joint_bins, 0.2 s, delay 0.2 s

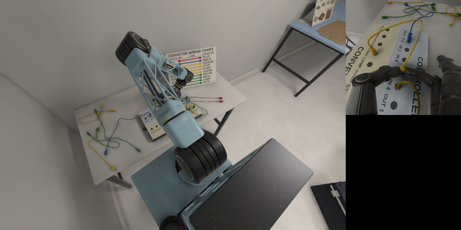R joints 1 73 -46 105 -106 -91 83, 542 -171 73, -6 73 -68, 100 7 0, 7, tips 0 -17 157, 30 94 177, 0 13 161, -30 94 177. Torso joints 634. Base. Head -37 58. Camera -5 162 971, 43 -32 -85, -60 -80 0

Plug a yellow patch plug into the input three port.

128 129 128 128 128 128 128 0 128 128 128 128 128 128 128 127 128 128 128 128 128 128 128 128 128 128
